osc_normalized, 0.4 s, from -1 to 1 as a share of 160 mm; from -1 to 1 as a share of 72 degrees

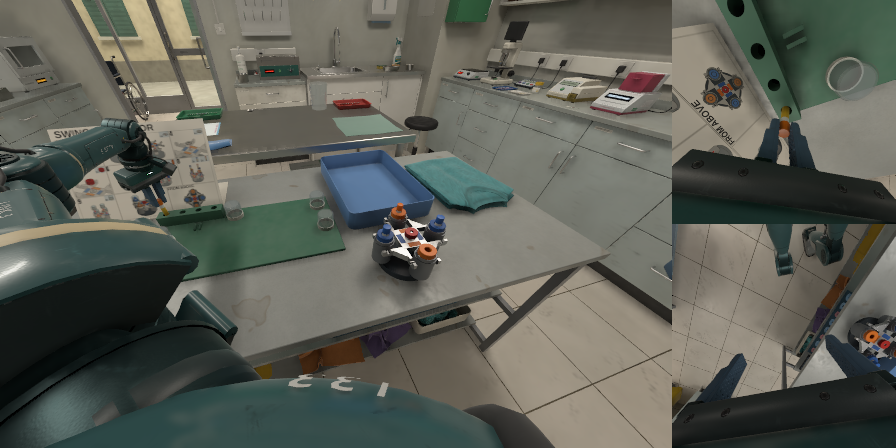R 370 -190 332, 0 0 -100, 0 100 0, 110. L 248 806 97, -3 18 -98, -97 -23 -1, 14. Base. Head 35 41. Camera 98 48 487, 62 43 -66, 57 -82 0

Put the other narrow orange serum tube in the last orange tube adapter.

[0.000, 0.000, 0.000, 0.000, 0.000, 0.000, -1.00, -0.002, -0.001, 0.096, 0.000, 0.000, 0.000, 1.00, 0.000, 0.000, 0.000, 0.000, 0.000]
